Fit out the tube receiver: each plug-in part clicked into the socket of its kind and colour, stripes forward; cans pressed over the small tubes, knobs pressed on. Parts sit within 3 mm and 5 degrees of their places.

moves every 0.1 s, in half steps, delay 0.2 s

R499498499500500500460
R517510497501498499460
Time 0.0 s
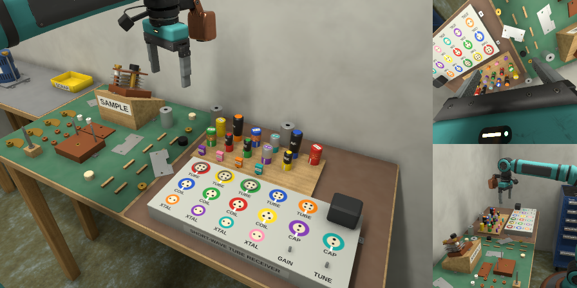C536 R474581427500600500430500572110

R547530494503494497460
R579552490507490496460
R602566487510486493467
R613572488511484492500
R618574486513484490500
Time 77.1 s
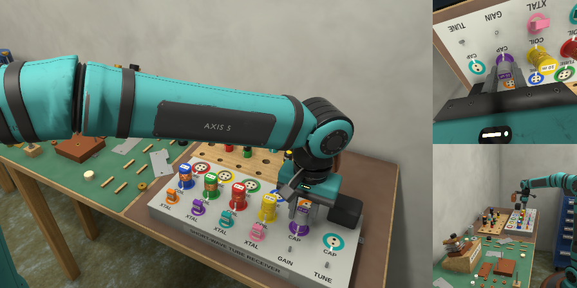C536 R546633362502600500412501548028

R497496500
R497494500500500500500
R497492500
hold
hold
R497492500500500500515
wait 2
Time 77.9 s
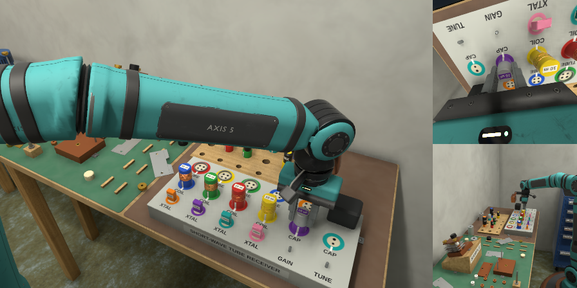C536 R546634362500600500412500548037

hold
hold
hold
R497462500
R497428506
R497412537
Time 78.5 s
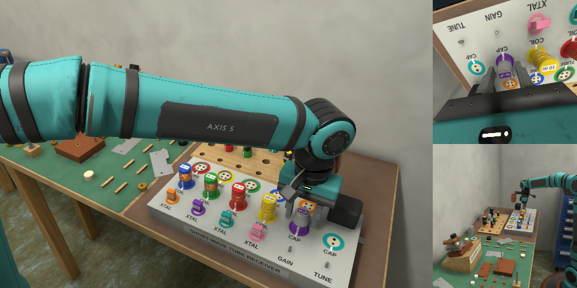C536 R546633362500600500412500548043

R496422573500498500500
R495450610
R495474630
R495492639
R493500643500498500500
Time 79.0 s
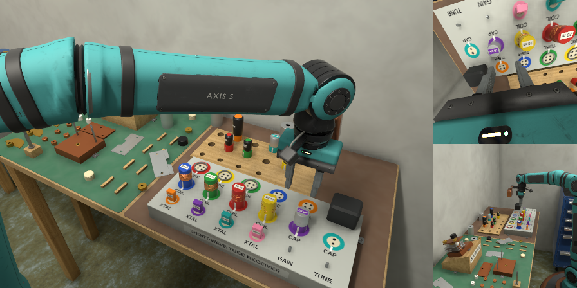C536 R546619377500600500412500547043

R493504643
R493506643
R495506641503498500500
R496506643
R496506643
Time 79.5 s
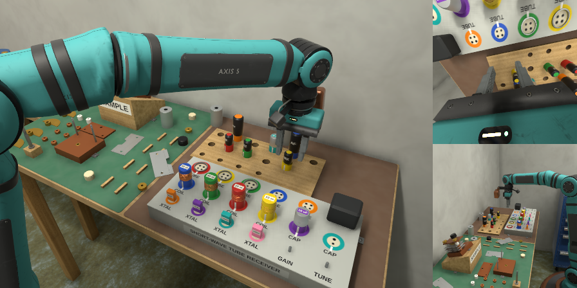C536 R546620406500600499411500546043

R495506644501498499500
R495510641
R494518634
R496536599
R496552559
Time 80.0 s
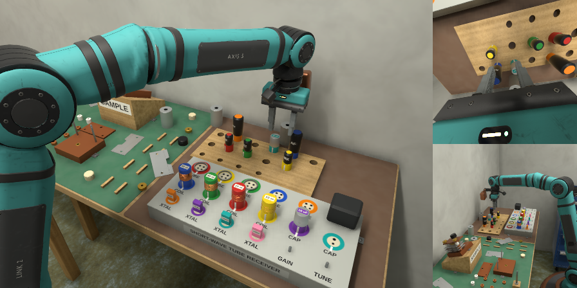C536 R545623435500600500411500545043

R497548523
R497534506
R497516500
hold
hold
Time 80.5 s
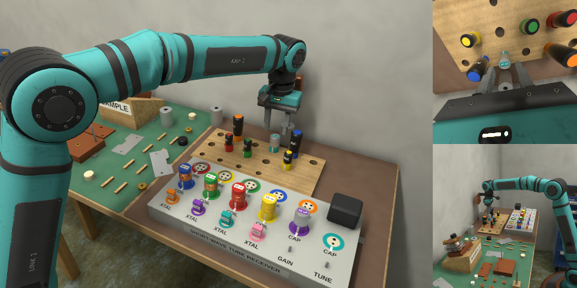C536 R545631443500600500411500545043

R499498499
hold
hold
hold
hold
R500496497
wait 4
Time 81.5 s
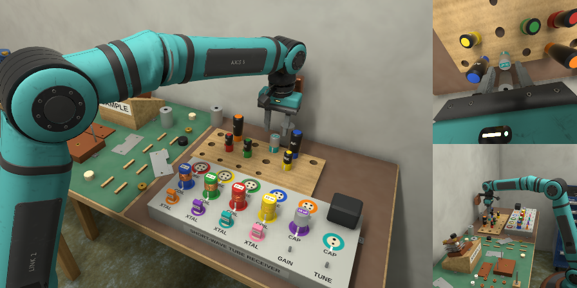C536 R545631442500600500411500545043

R499522499
R500544497
R500560497500502500500
R500556500
R497536500
hold
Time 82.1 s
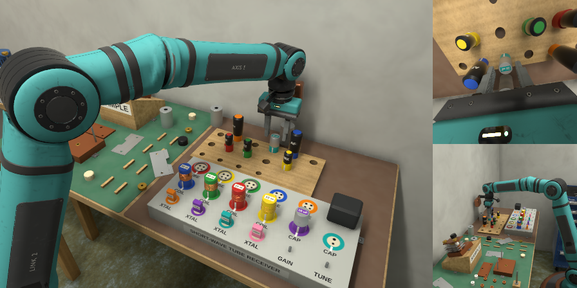C536 R545639442500600500411500546043

R499504499
hold
hold
hold
R497498500500500500460
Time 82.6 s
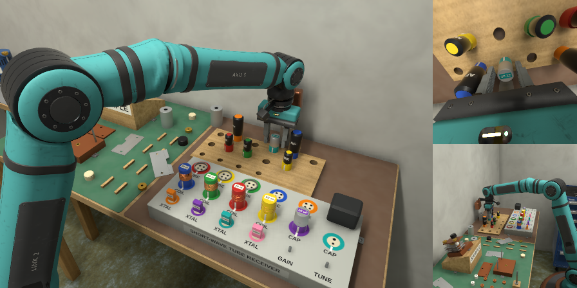C536 R545642442500600500411500546043

R497496500500500500460
R497498500500500500469
hold
R499498499
hold
hold
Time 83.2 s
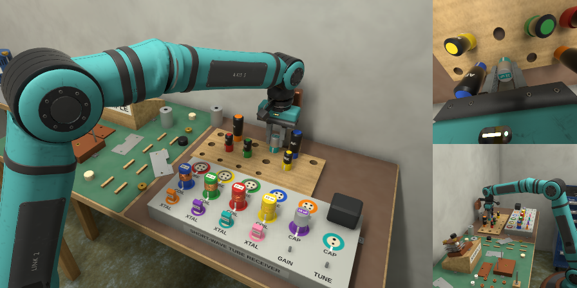C536 R545642442500600500411500546028

R499462499
R499426496
R502396479
R506392458
R514410422
R520434394
R522458373500502500500
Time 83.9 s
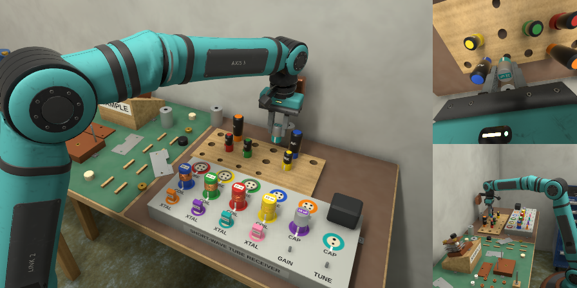C536 R546627439500600500411500546028

R523472366
R523478363
R525480362
R525480362
R523480363
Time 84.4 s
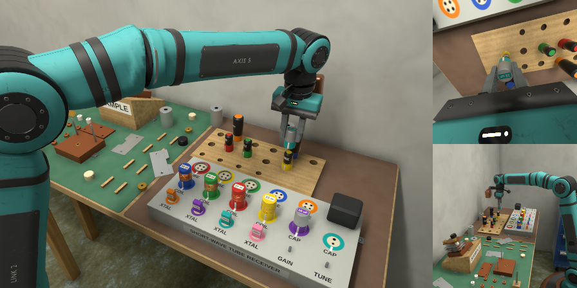C536 R551619413500600501411500546028

R523480363
R525480365499502499500
R523480363
R523480363
R523486363
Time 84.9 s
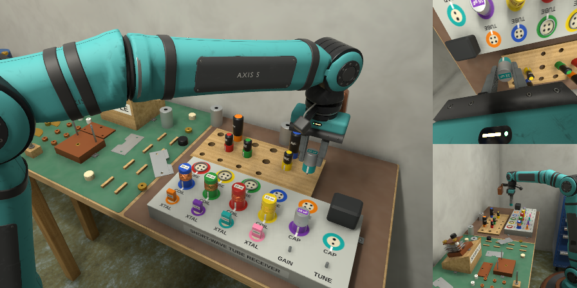C536 R557616385500600501412500547028

R523494366
R520522383
R516550407
R509572441
R503578472
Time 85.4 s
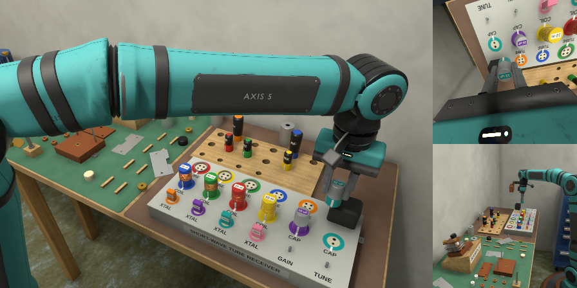C536 R562617356500600501412500547028

R500560492
R499538499
R497516500500502500500
hold
hold
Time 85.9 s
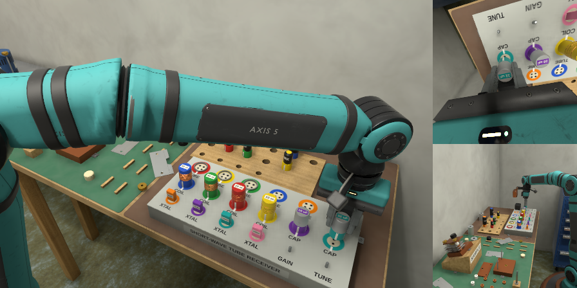C536 R563629353500600500412500547028

R497498500
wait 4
R496496501
hold
hold
hold
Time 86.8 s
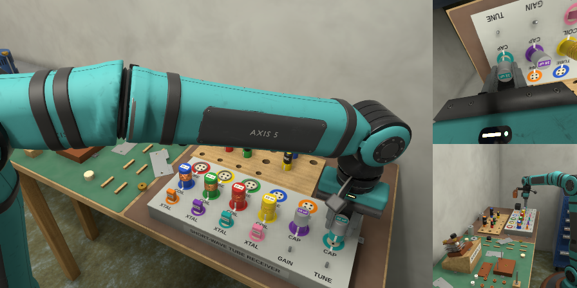C536 R563630353500600500412500548028

hold
R499502501
R499508501
R499516501
R497522500
R497536500
R497546500
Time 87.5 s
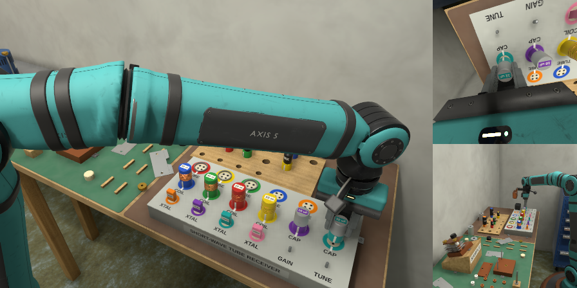C536 R563631353500600500412500548028

R497544500499500501500
R497534500
R497512500
R497496500
R497492500
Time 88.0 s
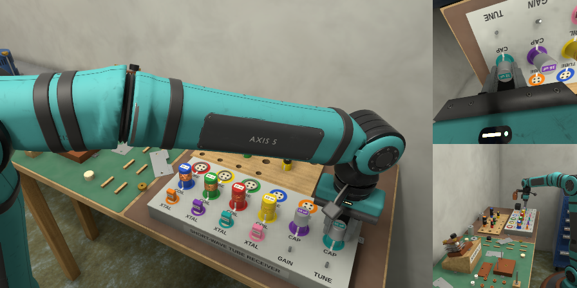C536 R563634353500600500412500548028

hold
hold
hold
R497492500500500500511
hold
hold
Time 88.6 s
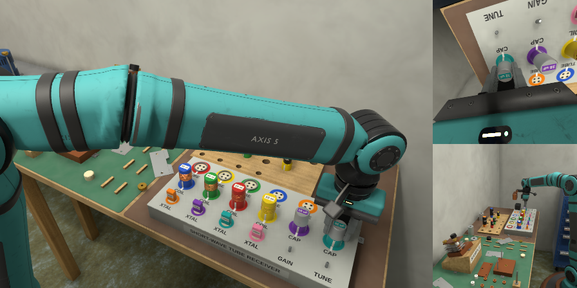C536 R563634353500600500412500548035

R497498500
hold
hold
hold
R497460500
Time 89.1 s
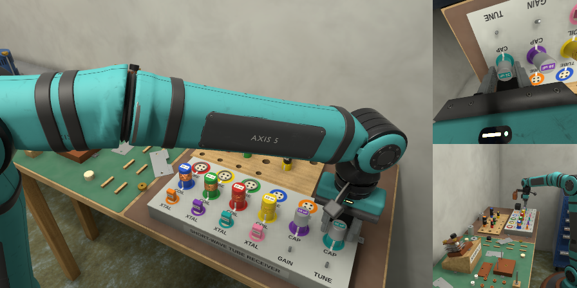C536 R563633353500600500412500548039

R497422503
R490380513500506500500
R480368528500512500500
R458394566500518500500
R437436605500518500500
R422482632500520500500
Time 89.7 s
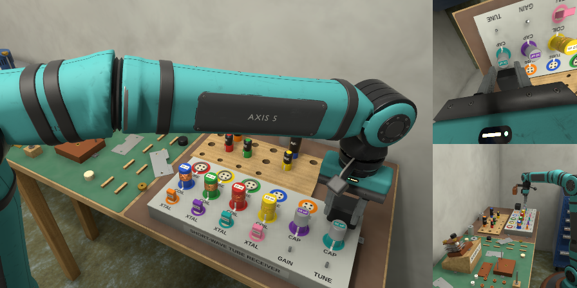C536 R561616356500600500414500551039

R414508644500520500500
R411520644500520500500
R413524646500520500500
R413526646501520499500
R413526646503520500500
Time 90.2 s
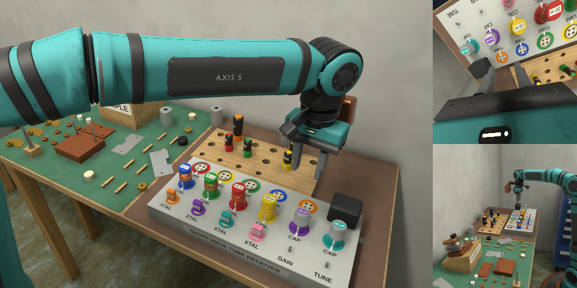C536 R546613382500600499422500563039

R413526646503520500500
R413528646501518501500
R414528647501520501500
R413528646503520500500
R414530644503520500500
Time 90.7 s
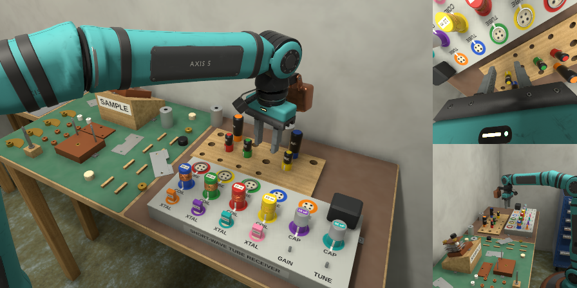C536 R529619412500600499432501573039

R417532636503518500500
R432538613501514501500
R449540585501512501500
R470536549
R485528525
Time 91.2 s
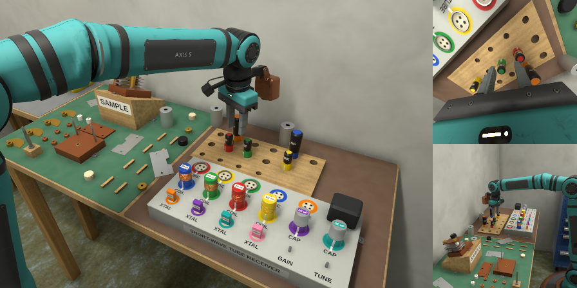C536 R513626439500600500441500581039

hold
hold
R499500499
hold
hold
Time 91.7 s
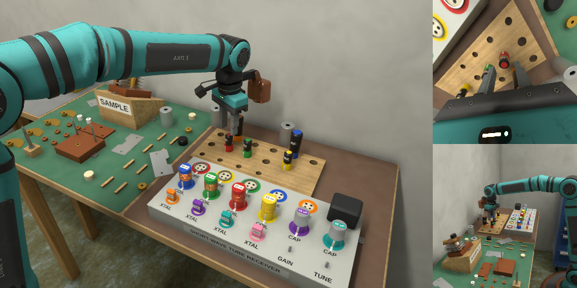C536 R510630444500600500443500583039

hold
hold
R500498497
hold
R501498496
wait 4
R501522499
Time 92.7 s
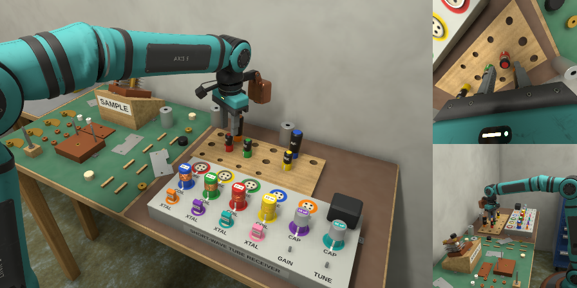C536 R510631444500600500443500582039

R501546499
R501562499499502499500
R500556497
R499538499
hold
hold
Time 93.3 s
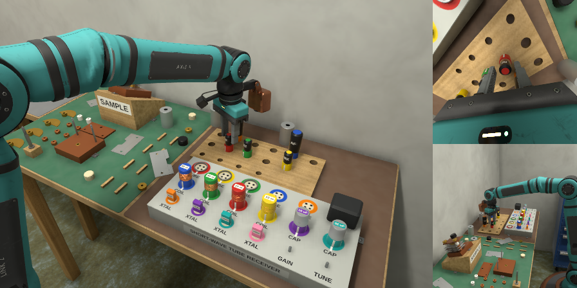C536 R511640444500600500444500583039

hold
hold
R499498499500500500460
hold
hold
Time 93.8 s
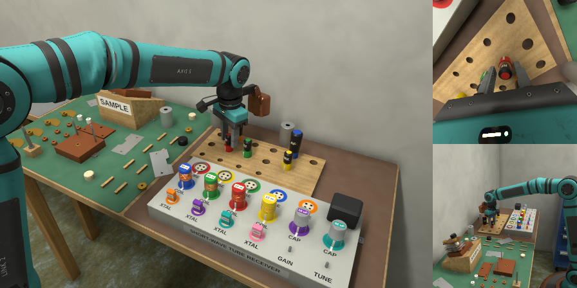C536 R511641444500600500444501583037

hold
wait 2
R493472490500496500500
R486448477500490500500
R468434453501478499500
R450440426500468500500
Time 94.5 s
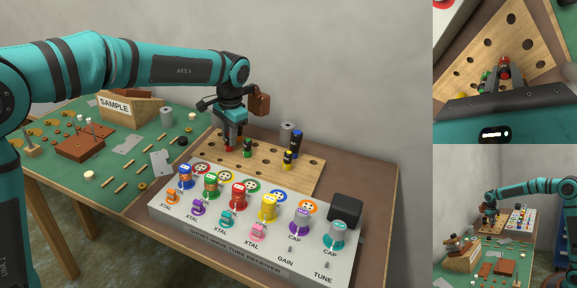C536 R510639443501600500443500582023

R439450411500460500500
R436458406500458500500
R434464403499456501500
R435470404499456501500
R442484414499462501500
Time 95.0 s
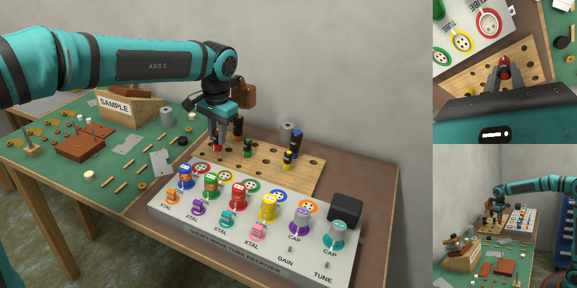C536 R499629426501600500423500564023

R453496431500472500500
R470508457500484500500
R485512479500492500500
R494510491
R497506497
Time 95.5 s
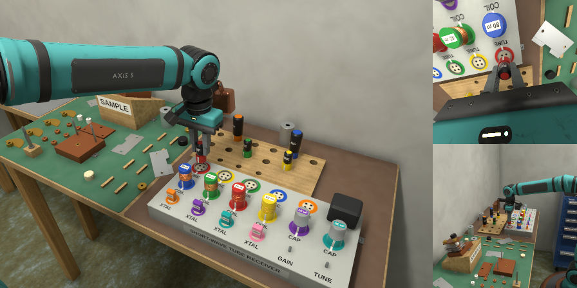C536 R490628414500600500412500548023

hold
hold
hold
R500502500
R500508500499500501500
R500516500
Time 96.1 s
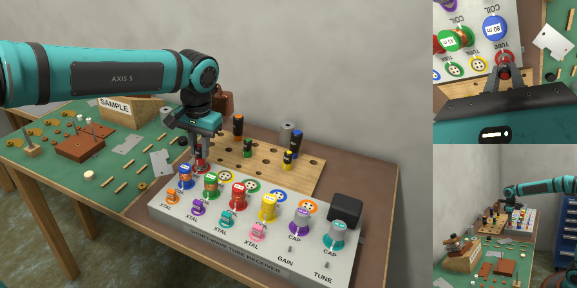C536 R490629413500600500412500548023

R499524499
R499538499
R499548499
R499546499
R499536499
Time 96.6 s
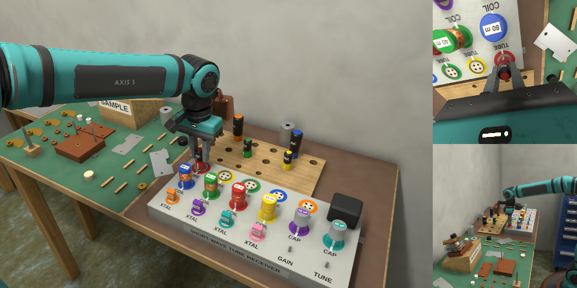C536 R490633414500600500412500548023

R499514499
R499496499
R499492499
hold
hold
hold
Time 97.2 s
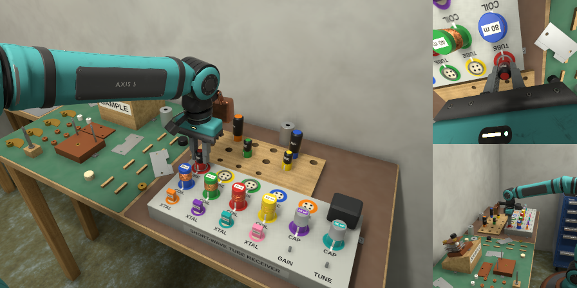C536 R490634414499600499412500548023

R499492499500500500516
hold
hold
R499498499
hold
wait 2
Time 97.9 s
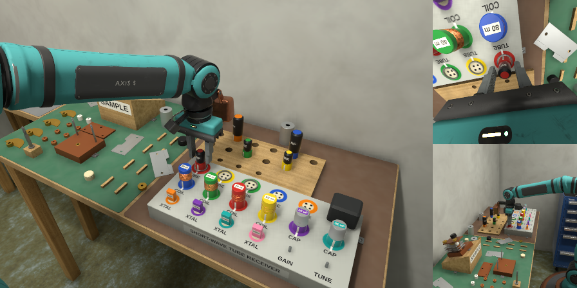C536 R490633414499600499412500548039

R499460499
R503426500
R527410502501502499500
R559424507500504500500
R597458511500508500500
R623488515500510500500
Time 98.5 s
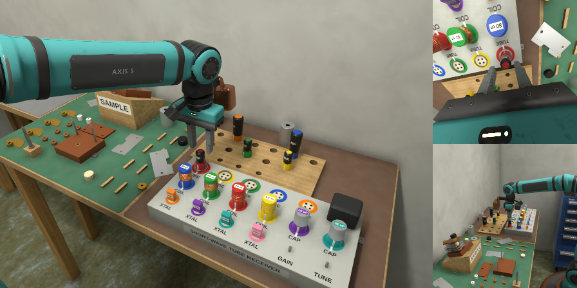C536 R494621414500600500413500549039

R637506518500512500500
R643514518501512499500
R644516516500512497500
R644518516500512497500
R644520516500512497500
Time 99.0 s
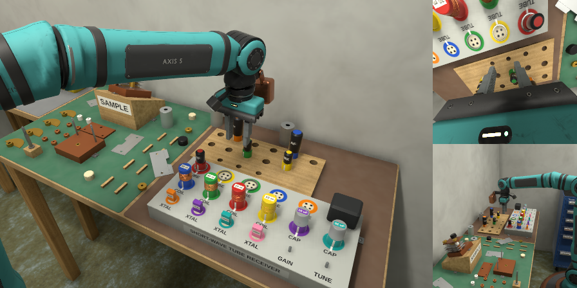C536 R521621418499600500417499556039

R638524516500512500500
R620530515500512500500
R592534511
R555532508500506497500
R525524503
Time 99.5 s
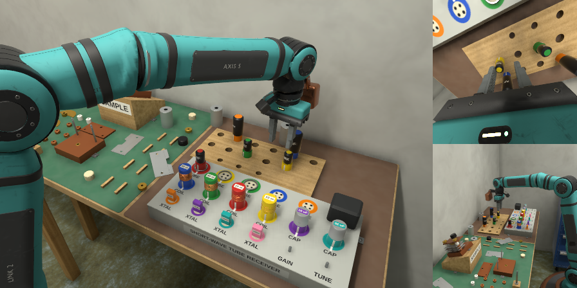C536 R548627421499600500422499562039

R506512500
hold
hold
hold
hold
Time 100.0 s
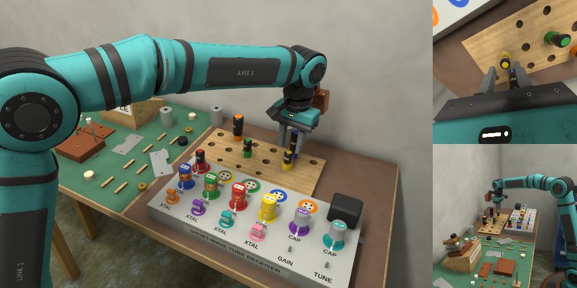C536 R551630421500600500423500563039

hold
hold
R497498503
hold
hold
R497496500
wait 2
R499522499
R500546500
R500562500500502500500
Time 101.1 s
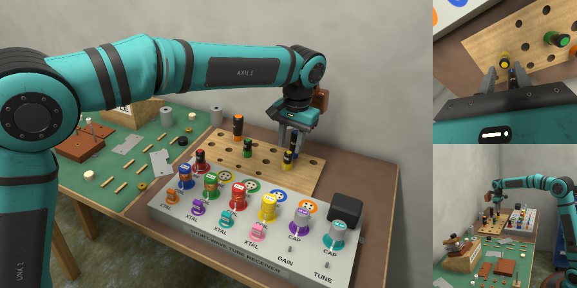C536 R551631422500600500423500563039

R497558500
R497538500
hold
hold
hold
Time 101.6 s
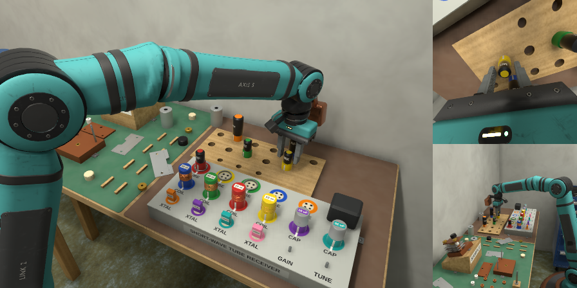C536 R551641422500600500423500564039

hold
R499496499500500500461
hold
hold
hold
hold
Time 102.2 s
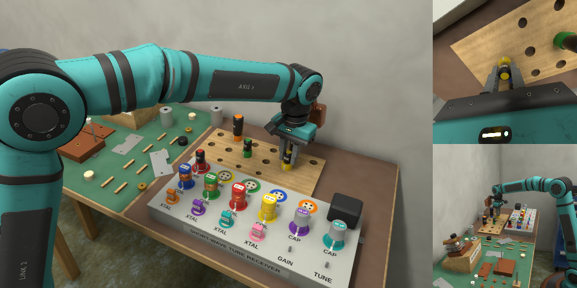C536 R551641422500600500423500564023

hold
R489472497
R475450491500498500500
R444438479500492500500
R416446468500488500500
R395458460500486500500
R386464457500486500500
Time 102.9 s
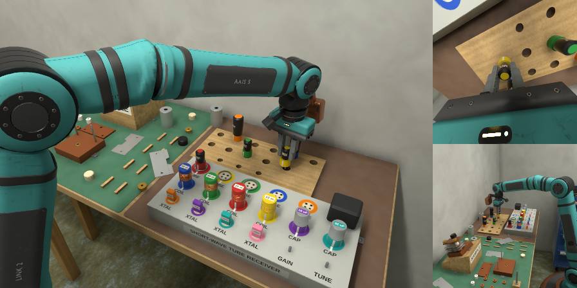C536 R546635420500600500422500562023

R383468454500486500500
R383470454500486500500
R383474454500486500500
R386478457500486500500
R400490463499488501500
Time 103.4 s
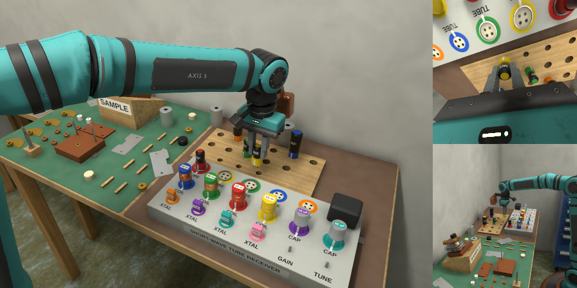C536 R524628411501600500416501554023

R423502469500490503500
R452514482
R478516491
R492510497500500500500
hold
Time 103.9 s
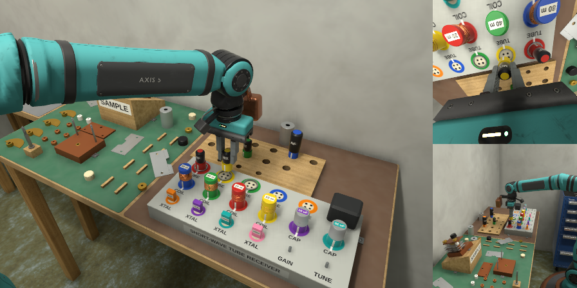C536 R507628405500600500412500548023

hold
hold
R499504499
R497510500
R497516500
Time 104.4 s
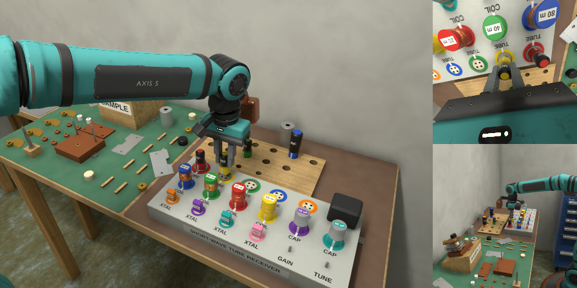C536 R506629405500600500412500548023

R497522500
R499536499
R499548499
R499544499499500501500
R499532499
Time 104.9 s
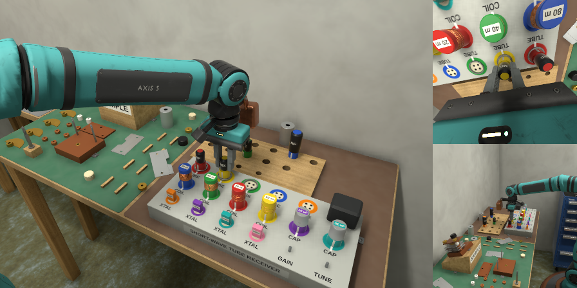C536 R506633405501600500412500548023

R497514500
R497498500
R497494500
R497492500
hold
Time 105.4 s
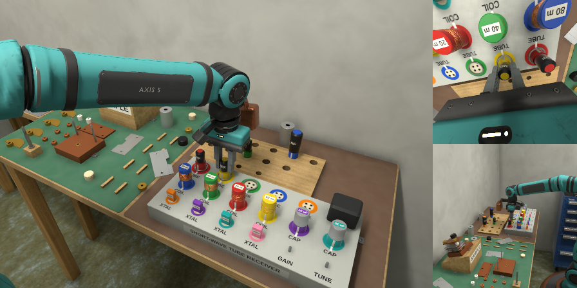C536 R507633405500600500412500548023

hold
R499492499500500500516
hold
hold
R499498499
hold
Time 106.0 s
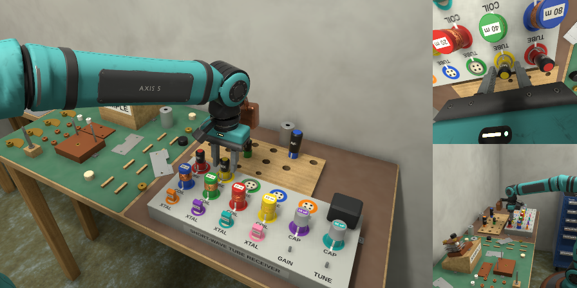C536 R507633405500600499412500548039

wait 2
R497464500500504500500
R501432504500512500500
R515418530501524499500
R532432561501534499500
R549466591500540500500
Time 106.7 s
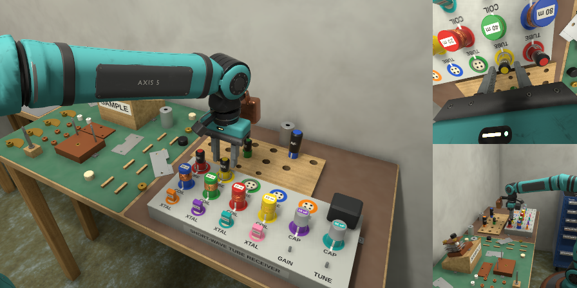C536 R507625406500600500415500553039

R559494610500544500500
R562518616500544500500
R560530614501544499500
R551538596501536499500
R537540573501528499500
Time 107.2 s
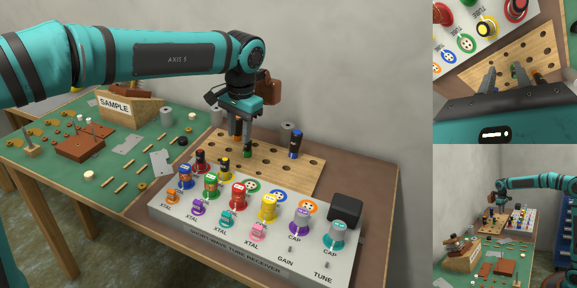C536 R519623427500600499435500576039

R522534543503518500500
R511524520
R503514506
R500506500500500500500
hold
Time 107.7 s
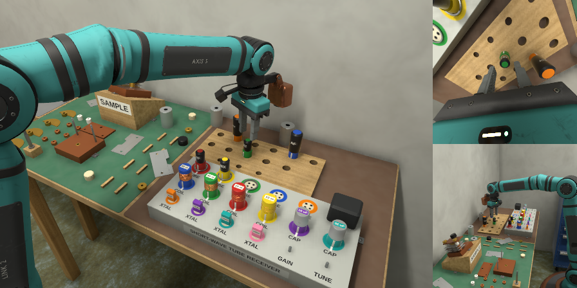C536 R524630436500600500445500584039

hold
hold
R499522499
R499546499
R499562499
R499558499
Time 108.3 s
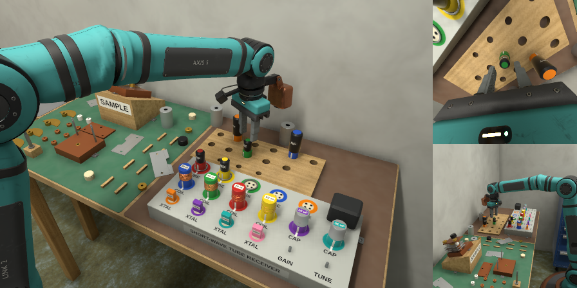C536 R524632436500600500445500584039

R499538499
R499518499
hold
hold
hold
